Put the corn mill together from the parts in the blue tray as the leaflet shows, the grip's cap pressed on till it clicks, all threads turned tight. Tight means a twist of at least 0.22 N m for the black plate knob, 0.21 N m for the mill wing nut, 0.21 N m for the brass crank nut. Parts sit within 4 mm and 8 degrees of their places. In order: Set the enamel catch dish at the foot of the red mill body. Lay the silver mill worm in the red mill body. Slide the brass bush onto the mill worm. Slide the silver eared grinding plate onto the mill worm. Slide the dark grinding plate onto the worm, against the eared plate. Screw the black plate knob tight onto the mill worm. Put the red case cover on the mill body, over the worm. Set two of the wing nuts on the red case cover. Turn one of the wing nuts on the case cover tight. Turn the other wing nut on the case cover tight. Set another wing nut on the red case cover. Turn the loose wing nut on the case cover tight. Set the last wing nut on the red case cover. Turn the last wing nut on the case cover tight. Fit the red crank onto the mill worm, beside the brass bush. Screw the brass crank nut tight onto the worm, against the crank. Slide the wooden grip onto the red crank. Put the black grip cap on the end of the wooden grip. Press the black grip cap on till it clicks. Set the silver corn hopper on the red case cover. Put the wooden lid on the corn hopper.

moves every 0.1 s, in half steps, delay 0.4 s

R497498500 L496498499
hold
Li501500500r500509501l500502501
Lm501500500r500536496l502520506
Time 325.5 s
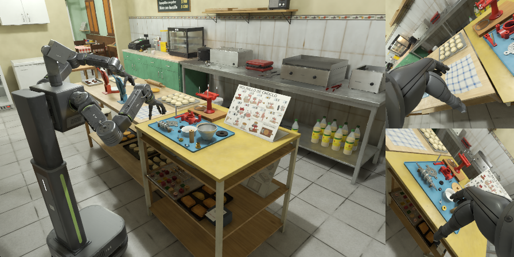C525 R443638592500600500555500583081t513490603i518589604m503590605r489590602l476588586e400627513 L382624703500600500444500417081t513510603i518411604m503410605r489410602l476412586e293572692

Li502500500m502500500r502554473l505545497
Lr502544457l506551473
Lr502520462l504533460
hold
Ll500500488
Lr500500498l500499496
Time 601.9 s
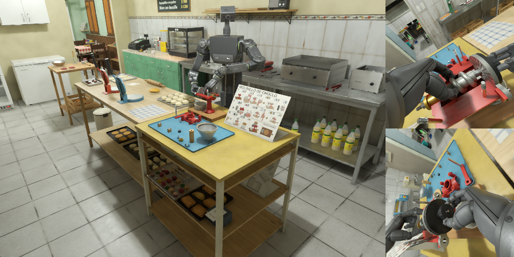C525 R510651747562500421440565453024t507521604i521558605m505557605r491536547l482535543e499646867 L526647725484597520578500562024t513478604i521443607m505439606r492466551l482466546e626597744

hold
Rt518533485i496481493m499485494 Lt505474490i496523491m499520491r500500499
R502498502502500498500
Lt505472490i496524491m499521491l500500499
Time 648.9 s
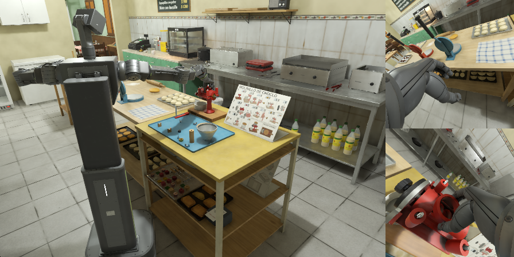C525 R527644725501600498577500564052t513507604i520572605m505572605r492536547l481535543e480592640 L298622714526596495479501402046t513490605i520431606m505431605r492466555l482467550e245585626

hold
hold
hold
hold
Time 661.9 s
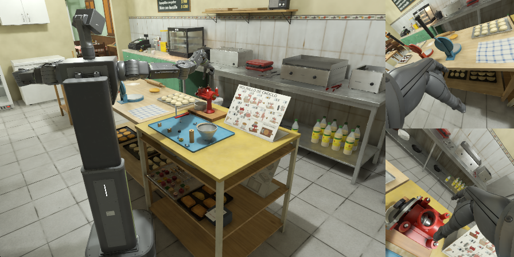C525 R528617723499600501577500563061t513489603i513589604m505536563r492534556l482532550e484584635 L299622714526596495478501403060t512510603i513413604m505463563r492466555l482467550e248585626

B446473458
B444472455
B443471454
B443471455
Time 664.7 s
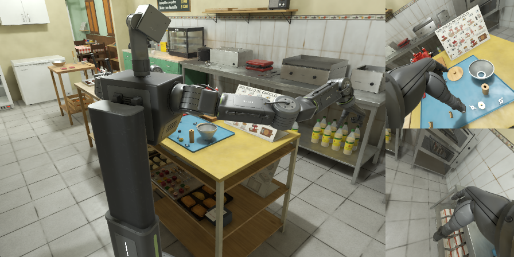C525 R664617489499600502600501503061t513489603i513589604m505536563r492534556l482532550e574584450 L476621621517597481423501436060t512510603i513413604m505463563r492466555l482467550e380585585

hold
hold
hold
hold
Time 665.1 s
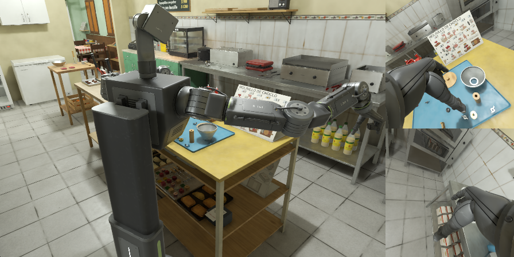C525 R668617477499600502600501500061t513489603i513589604m505536563r492534556l482532550e578584441 L485621615517597480421501439060t512510603i513413604m505463563r492466555l482467550e389585582

hold
hold
hold
hold
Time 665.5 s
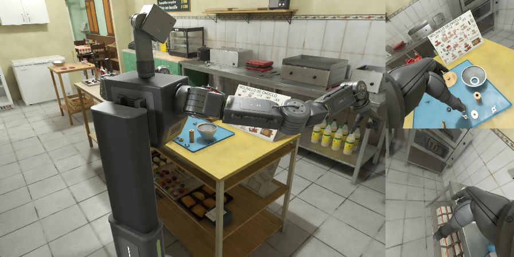C525 R668617477499600502600501500061t513489603i513589604m505536563r492534556l482532550e578584441 L485621616517596480421501439060t512510603i513413604m505463563r492466555l482467550e389585583

E513500
E539500
E573500
E604500
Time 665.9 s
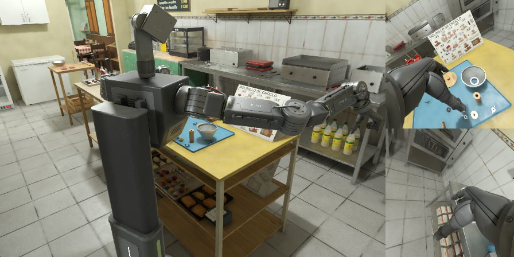C525 R668617478500600501600500500061t513489603i513589604m505536563r492534556l482532550e578584441 L485622616517596480421501439060t512510603i513413604m505463563r492466555l482467550e389585582

E623500
E626500
E612500
E584500
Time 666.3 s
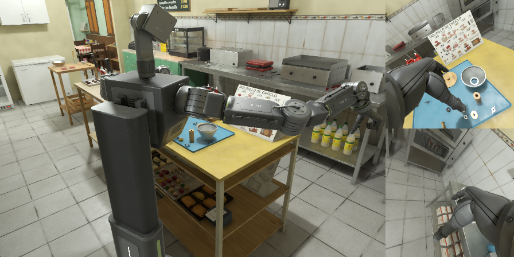C525 R668617477499600502600501500061t513489603i513589604m505536563r492534556l482532550e578584441 L485621616517596480421501439060t512510603i513413604m505463563r492466555l482467550e389585582

R496498497
hold
hold
hold
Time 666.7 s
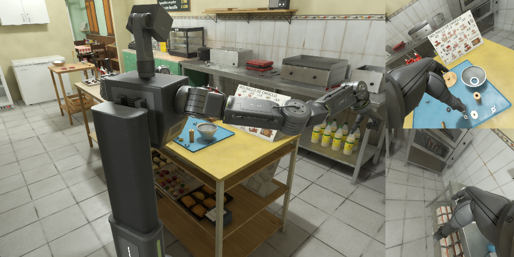C525 R668617478500600502600500500061t513489603i513589604m505536563r492534556l482532550e578584441 L485622616517596480421501439060t512510603i513413604m505463563r492466555l482467550e389585582

hold
hold
hold
hold
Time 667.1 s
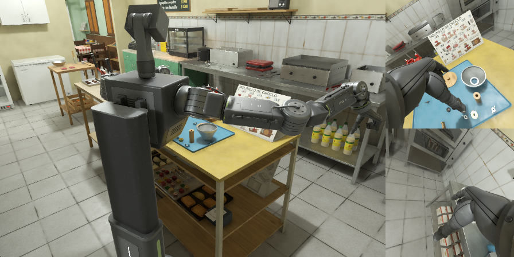C525 R668617477500600502600500500061t513489603i513589604m505536563r492534556l482532550e578584441 L485622616517596480421501439060t512510603i513413604m505463563r492466555l482467550e389585582

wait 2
L494508500502502499500t500493501i500504501
L492522500503504501500t500487501i500509501
L484546503506508505500t500485501i500512501
L479568507508512506500t500488500i500507499
L471592509513516507500t500488500
L466610513515518508500t500487500i500505499
L462622514515520508500t500488500i500510500
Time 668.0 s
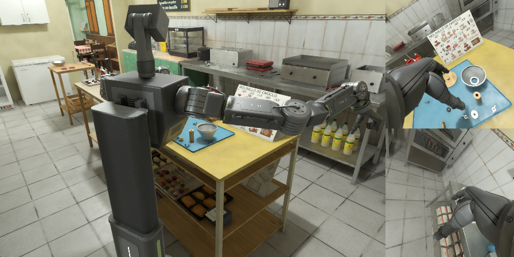C525 R668617477500600502600500500061t513489603i513589604m505536563r492534556l482532550e578584441 L485623616517597480420501439050t513504604i513419606m505463563r492466555l482467550e389586582

L462626512516522510500t500491500i500512500
L462626512518522509500t500498500i500511500e506538492
L464624511518522509500t500498500i500506500e510536493
L466614511515520508500t500497499i500504499
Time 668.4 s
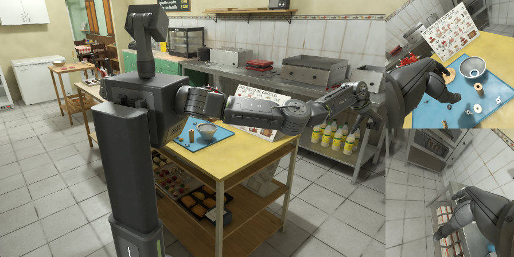C525 R668617477500600502600500500061t513489603i513589604m505536563r492534556l482532550e578584441 L480639618510598486415502448027t513486605i513429605m505463563r492466555l482467550e387592581

L469600510513516507500t501484496i502515496m500500498r500500498l500500499
L475574508510512505500t500498499i500504499m500500499r500501500l500501500
L482550503508508504500t501490497i501512497m500500498r500500499l500500499
L490526501t500507502i499493502m500500501r500500501l500500501
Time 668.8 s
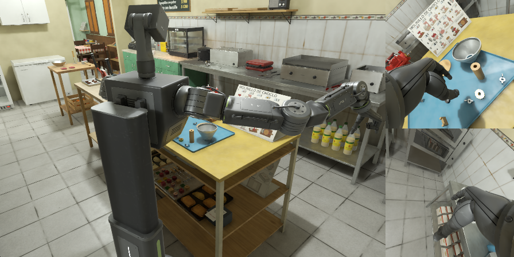C525 R668617477500600502600500500061t513489603i513589604m505536563r492534556l482532550e578584441 L475658620505600493409501458017t513481605i513440606m505463563r492466555l482467550e388597579

L494512500503502501500
hold
hold
hold
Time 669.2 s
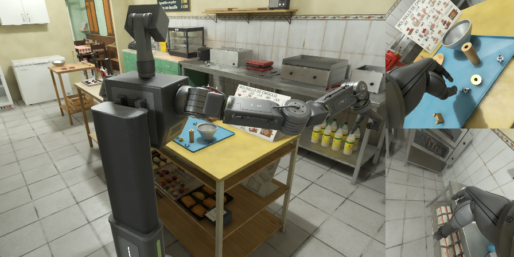C525 R668617477500600502600500500061t513489603i513589604m505536563r492534556l482532550e578584441 L471673622501600499406500466001t513471602i514451603m505463561r492466555l482467549e390603578

hold
hold
hold
L496498501
hold
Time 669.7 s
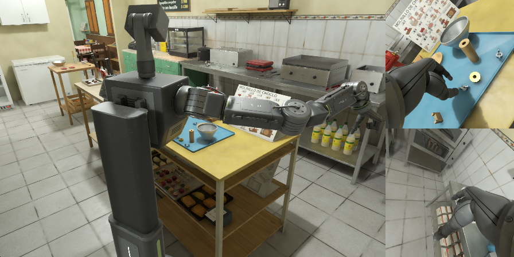C525 R668617477500600502600500500061t513489603i513589604m505536563r492534556l482532550e578584441 L470674622500600500406500466013t513479604i513443605m505463562r492466556l482467550e390603578

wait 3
L499508496
L501518496
L502536493
L502550493502500499500
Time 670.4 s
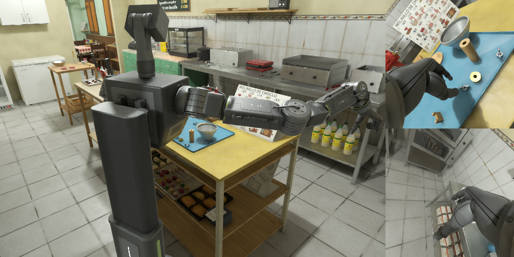C525 R668617477500600502600500500061t513489603i513589604m505536563r492534556l482532550e578584441 L470674623500600500406500466013t513479604i513443605m505463562r492466556l482467550e390603578

L501556496
L499552498
L497542499
L497532499
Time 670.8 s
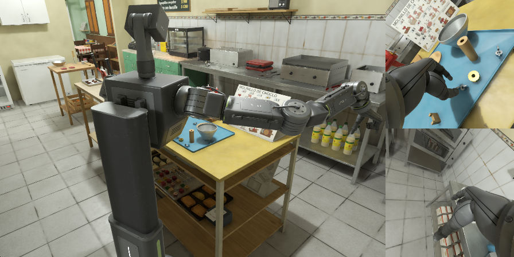C525 R668617477500600502600500500061t513489603i513589604m505536563r492534556l482532550e578584441 L471679622500600500406500466013t513479604i513443605m505463562r492466556l482467550e392605577

L497524497
L497520499
hold
hold
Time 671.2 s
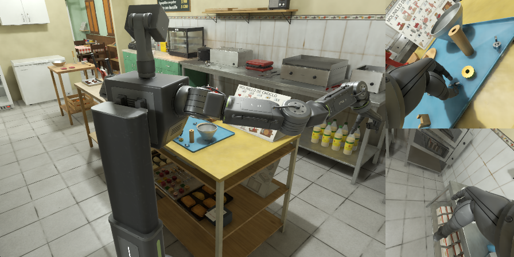C525 R668617477500600502600500500061t513489603i513589604m505536563r492534556l482532550e578584441 L471686622500600500406500466013t513479604i513443605m505463562r492466556l482467550e394609577

L497502499
Lt499496500i499502500
Lt500494500i500504500
Li500505500
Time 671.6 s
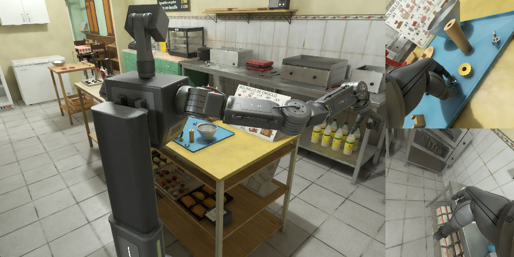C525 R668617477500600502600500500061t513489603i513589604m505536563r492534556l482532550e578584441 L471689622500600500406500466013t513479604i513443605m505463562r492466556l482467550e395611576

Lt500494500i500505500
Lt500494500i500505500
Li501506500
Lt500493500
Lt500494498i501505498
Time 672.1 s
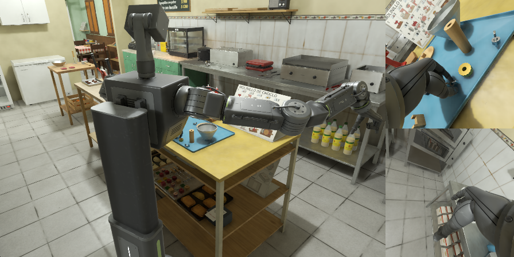C525 R668617477500600502600500500061t513489603i513589604m505536563r492534556l482532550e578584441 L471689622500600500406500466007t513475605i513447606m505463562r492466556l482467550e396611576

Lt501488496i502510496m500500498r500500498l500500498
Lt501483493i502515494m500500497l501500498
Lt502482493r500500497
Lm500500497l501500498
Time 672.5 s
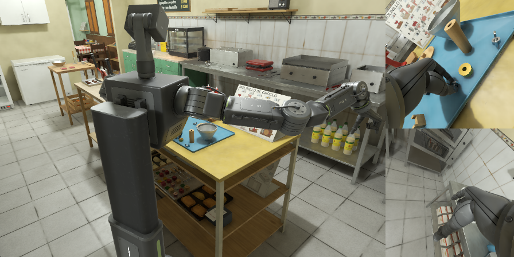C525 R668617477500600502600500500061t513489603i513589604m505536563r492534556l482532550e578584441 L471689622500600500406500466004t513473606i513450606m505463562r492466556l482467550e396611576

Lt502483494i503515494r500500498
Lm500500497r500500498l500500498
L497500499
L497494499m500500497r500500498l500500498
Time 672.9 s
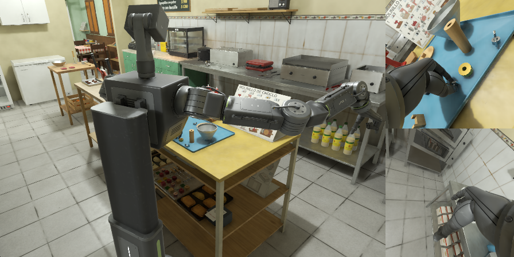C525 R668617477500600502600500500061t513489603i513589604m505536563r492534556l482532550e578584441 L471689622500600500406500466002t513472605i513451605m505463560r492466553l483467548e396611576

L497486499
L497472499m500500498r500500498l500499498
L497460499m500500498r500499498
L497446499e485468511
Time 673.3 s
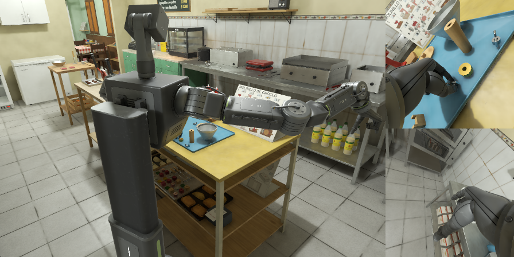C525 R668617477500600502600500500061t513489603i513589604m505536563r492534556l482532550e578584441 L471689622500600500406500466002t513471605i515451605m505463556r492466551l482467546e395611576

L497438499
L497444499
L497458497t503483494m500499499r499499499l500499499
L497476499
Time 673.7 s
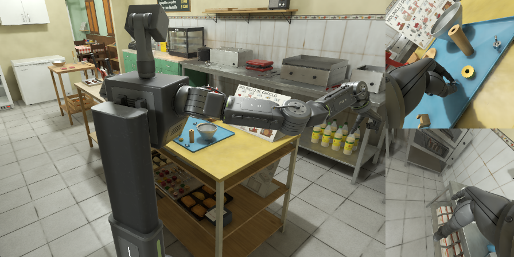C525 R668617477500600502600500500061t513489603i513589604m505536563r492534556l482532550e578584441 L471685622500600501406500466002t512471605i515451605m505463554r492466549l482466544e394609576

L497488499
hold
hold
hold
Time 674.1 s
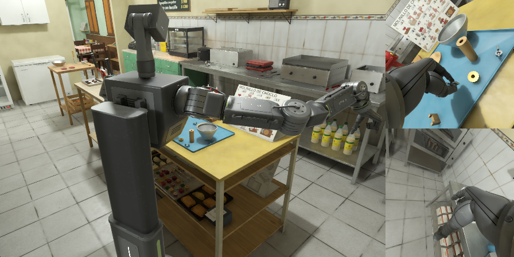C525 R668617477500600502600500500061t513489603i513589604m505536563r492534556l482532550e578584441 L471676622500600501406500466002t512471605i515451605m505462553r492465548l482465543e391604578

R496498501 Lt504483494r500499499
R491504518500496500500
R477522562498488501500
R454548629495474504500
R418574708493458504500e503540585
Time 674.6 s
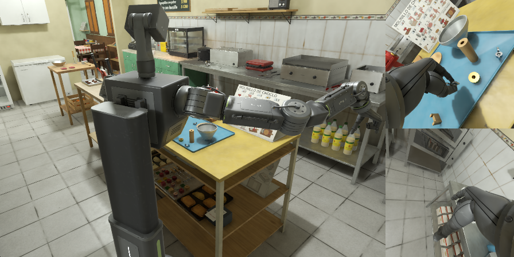C525 R668617477500600502600500500061t513489603i513589604m505536563r492534556l482532550e578584441 L471675622500600500406500466003t513471605i515451605m505462553r491465547l482465543e390603578

R369594780492442507500e496548614
R304606833491426505500e485556639
R230608863495414504500e468562661
R152598862499402504500e449560673
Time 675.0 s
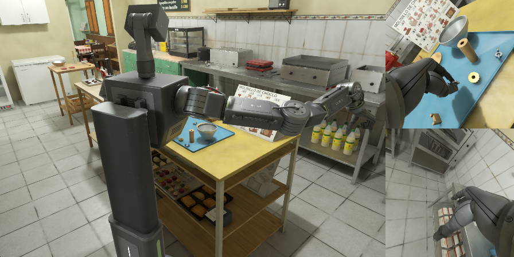C525 R665620486499600500600501506061t513489603i513589604m505536563r492534556l482532550e578586444 L471675622500600501406500466003t514472605i515451605m505462553r491464547l482465543e390603578

R082582833501396504500e427554682
R032562778505392503500e409544677
R010540709507392502500e392534666
R020524633509396503500e385524647
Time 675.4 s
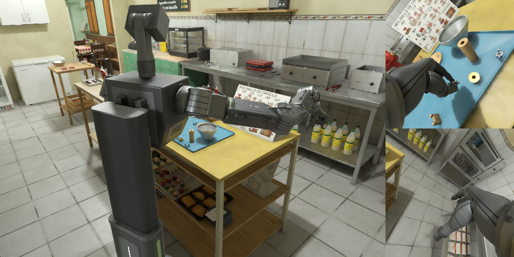C525 R638638537497600494590505543061t513489603i513589604m505536563r492534556l482532550e577595465 L471675622500600500406500466003t514472605i515451605m505462553r491464547l482465543e390603578

R061508564510406505500e386514624
R124500510510418505500e396508597
R204496479508434506500e413504571
R296496469506454505500e437502547
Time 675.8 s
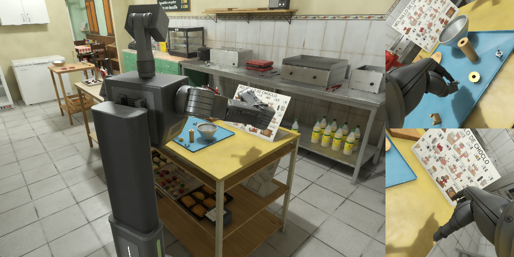C525 R556651591501600494544505590061t513489603i513589604m505536563r492534556l482532550e559604500 L471675622500600500406500466003t514472605i515451605m505462553r491464547l482465543e390603578

R383496476503472503500
R447498485
hold
hold
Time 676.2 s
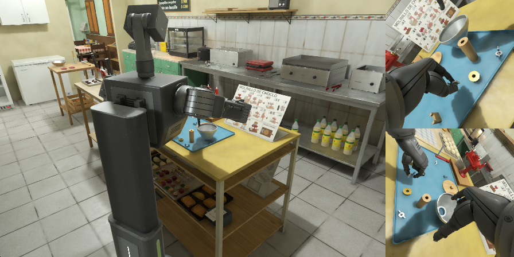C525 R496651595501600499500501600061t513489603i513589604m505536563r492534556l482532550e544605514 L470675622500600500406501466003t514472605i515451605m505462553r491464547l482465543e390603578

hold
hold
hold
hold
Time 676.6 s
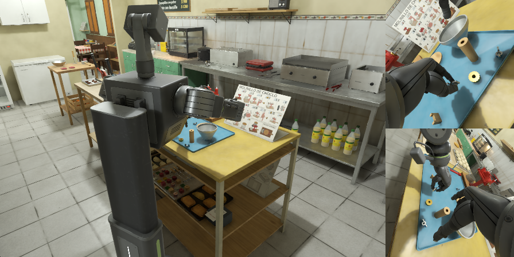C525 R486651593501600500492500600061t513489603i513589604m505536563r492534556l482532550e541605515 L471675622500600500406500466003t514472605i515451605m505462553r491464547l482465543e390603578

R505500494
R506500494
hold
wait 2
Rt500501500i500499500
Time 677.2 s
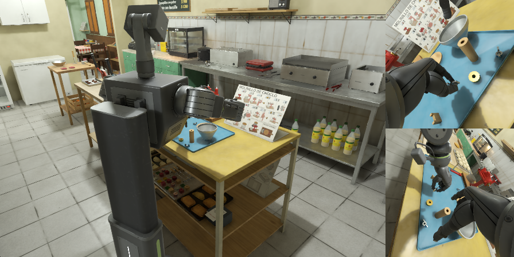C525 R485651592500600500492500600061t513489603i513589604m505536563r492534556l482532550e542605515 L470675622500600500406500466003t514472605i515451605m505462553r491464547l482465543e390603578

R501508497t500506501i500494501 L501490496
R501522497t500511501i500489501 L501480496
R501550496t500515501i500485501 L501462496
R501574496t500513500i500486500 L501448496
R501592496t500512500i500486500 L501438496
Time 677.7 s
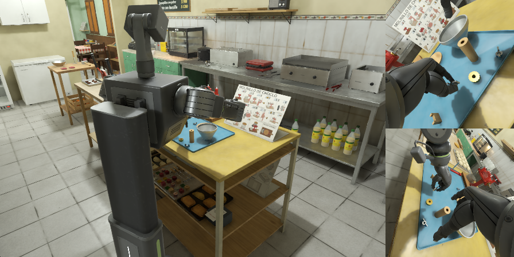C525 R486651592500600500492500600059t513490603i513588604m505536563r492534556l482532550e542605515 L470675622500600500406500466003t514472605i515451605m505462553r491464547l482465543e390603578

R501594496t500513500i500487500e476538491 L501436496
R501576496t500513500i500488500 L501446497498500501500
R501554496t500510500i500496500 L503460495
R501528496t500502500i500496500 L503476497
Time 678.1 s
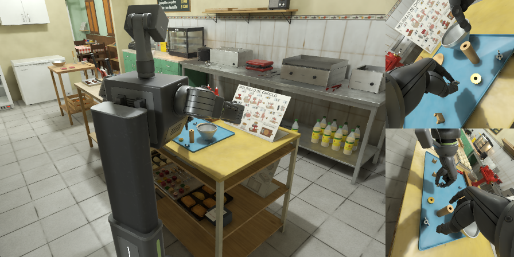C525 R486658592500600500492500600038t513504605i513573605m505536563r492534556l482532550e541608514 L471671622500600500406501466003t515472605i515451605m505462552r491464547l482465543e389601578

Rt500503500
R501504497t500502499i500497499
R501500497t501515496i502486496m500500498r500500498l500501499
Rt500502500i500499500m500501500r499500500l500500501
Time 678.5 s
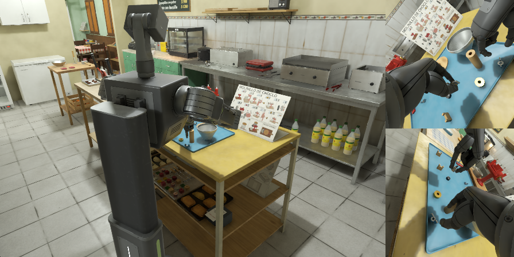C525 R486672592500600500492500600016t513519605i513559605m505536563r492534556l482532550e537614512 L471662622500600500406500466003t515472605i515451605m505462552r491464547l482465543e386597579

Rt501512497i501489497m500500498r500500499l500500499
Rt502521492i503481492m500500497r500500498l500500498
Rt499495501i499505501m500500501r500500501l500500501 L501498496
Ri498513504m500500502 L503498495
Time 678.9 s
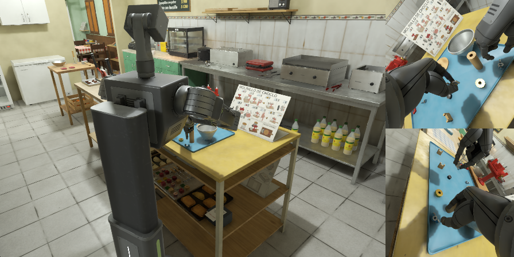C525 R486674592500600500492500600004t513527603i514551603m505536562r492534555l482533549e537615512 L471660622500600500406500466003t515472605i515451605m505462552r491464547l482465543e386597579

Rm500500502l500500502
L503498495
hold
hold
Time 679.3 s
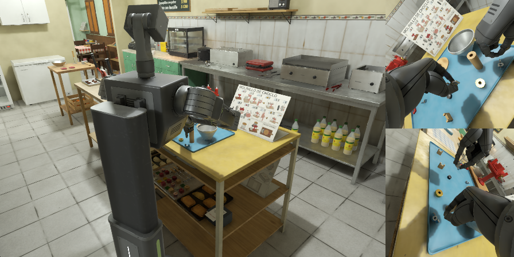C525 R486674592500600500492500600000t514534601i514544602m505536560r492534554l482533548e537615512 L471660622500600500406500466003t515472605i515451605m505462552r491464547l482465543e386597579

hold
R501508497
R501518497
R499536498
R499550498
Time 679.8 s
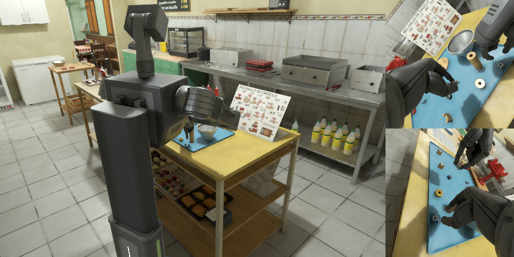C525 R486674592500600500492500600011t512522604i513556605m505536562r492534556l482533550e537615512 L471660621500600500406500466003t515472605i515451605m505462552r491464547l482465543e387597579

R501556497
R501552497
R501542497
R501532497
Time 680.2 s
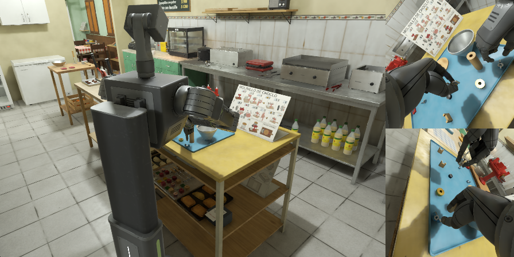C525 R486677592500600500492500600011t512522604i513556605m505536562r492534556l482533550e536616512 L471660621500600500406500466003t515472605i515451605m505462552r491464547l482465543e387597579

R501524496
R501518496
R499512498
hold
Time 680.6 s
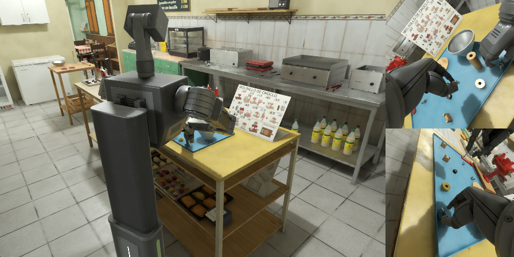C525 R486687593500600500492500600011t512522604i513556605m505536562r492534556l482533550e532620511 L471660621500600500406500466003t515472605i515451605m505462552r491464547l482465543e387597579

hold
R501500496t500502500i500498500
Rt500505500i500496500
hold
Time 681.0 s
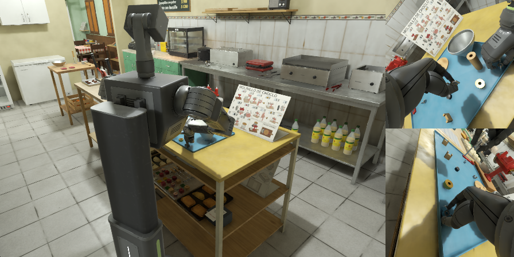C525 R486689593500600500492500600011t512522604i513556605m505536562r492534556l482533550e530621511 L471660621500600500406500466003t515472605i515451605m505462552r491464547l482465543e387597579

Rt500504500i500495500
Rt500503500i501495500
Rt500503500i501495500
R501502496t500504500i501493500
Rt500502499i500495498
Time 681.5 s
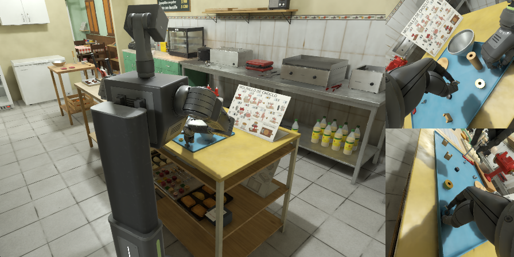C525 R486689593500600500492500600007t512526604i513554605m505536562r492534556l482533550e530621511 L471660622500600500406500466003t515472605i515451605m505462552r491464547l482465543e387597579

Rt501507497i502490496m500500499r500500498l500500498
Rt502513495i503485494m500500497l501500498
Rt502515495r500500497
Rm500500497l501500498
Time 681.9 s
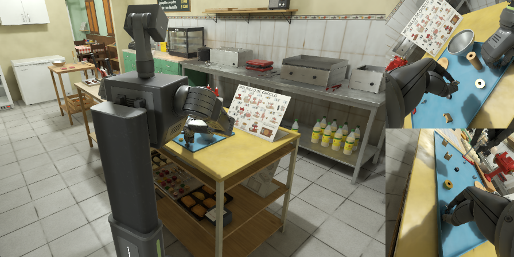C525 R486689593500600500492500600003t513528605i513552606m505536562r492534556l482533550e530621511 L471660621500600500406500466003t515472605i515451605m505462552r491464547l482465543e387597579

Rm500500497r500500498
Rr500500498l500500498
R499500496m500500497r500500498l500500498
R499494496
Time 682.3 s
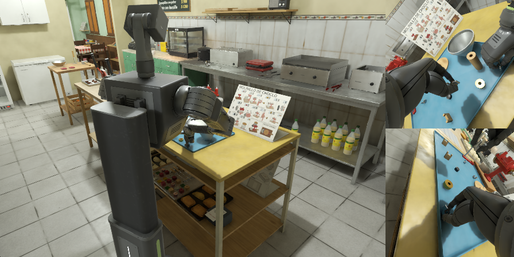C525 R486689593500600500492500600002t513528604i514550605m505536560r492534554l482533549e530621511 L471660621500600500406500466003t515472605i515451605m505462552r491464547l482465543e387597579

R499484496m500500497r500500498l500501498
R501472496e513484507
R501458496
R501446497m500501499r500501498l500501499
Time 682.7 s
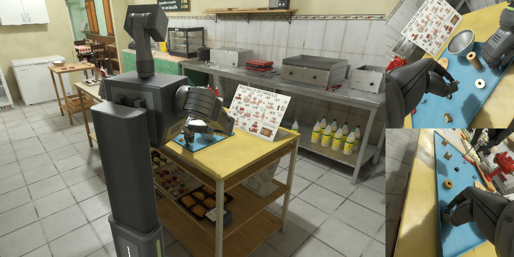C525 R486689593500600500492500600002t513529604i514550605m506536556r492533551l482533546e530621511 L471660621500600500406500466003t515472605i515451605m505462552r491464547l482465543e387597579

R501440497
R501444497
R501458496
R501474497
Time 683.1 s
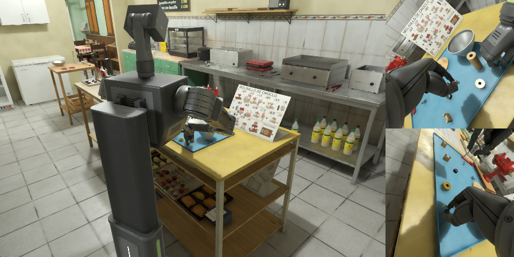C525 R486685592500600500492500600002t513529604i514550605m506536554r492533550l482534544e532619511 L471660622500600500406500466003t515472605i515451605m505462552r491464547l482465543e387597579

Rt502513495r500501499l500501499
hold
hold
hold
